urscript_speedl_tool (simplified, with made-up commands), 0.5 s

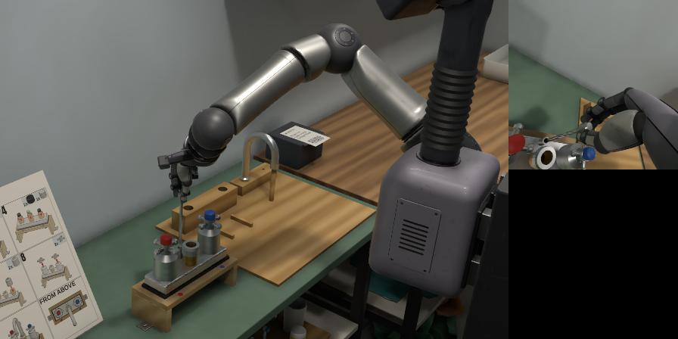R -84 699 1280, -2 100 2, -40 -3 92, 8, tips 13 30 105, 20 50 105, 6 50 105, -8 36 48. Base. Camera 928, 3 45 89, 100 -7 0

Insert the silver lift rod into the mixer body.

speedl(in_tool([0.000, -0.001, 0.024, 0.00, 0.00, 0.00]), a=5)
rq_move(255)
set_thumb([0.000, 0.000, 0.000])
set_index([0.000, 0.000, 0.000])
set_middle([0.000, 0.000, 0.000])
set_ring([0.000, 0.000, 0.000])
set_base([0.000, 0.000, 0.000])
